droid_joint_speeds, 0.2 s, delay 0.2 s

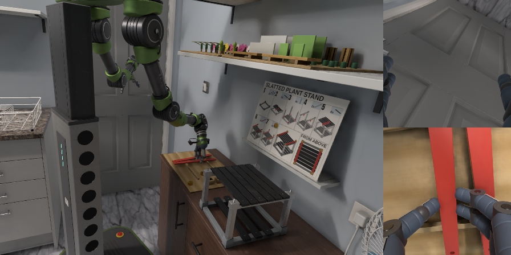R joints -14 20 56 -32 -100 -53, 529 -164 829, 0 0 -100, 36 93 0, 17, tips 0 -17 145, 12 17 147, -12 17 147. L joints 41 36 76 -30 -114 -46, 531 686 1110, 33 34 -88, -94 6 -33, 126, tips 0 75 145, 12 -74 147, -12 -74 147. Torso joints 771. Base. Camera -440 -1066 1471, 66 68 -32, 73 -67 8

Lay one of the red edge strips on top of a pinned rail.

[0.17, -0.25, 0.55, -0.10, -0.17, -0.32, 0.98, 0.000, 0.000, 0.000, 0.000, 0.000, 0.000, 0.000, 0.000, 0.000, 0.00, 0.00, 0.01, 0.00, 0.00, 0.00, 0.00, 0.000, 0.000, 0.000, 0.000, 0.000, 0.000, 0.000, 0.000, 0.000, 0.000, 0.000, 0.000, 0.00]
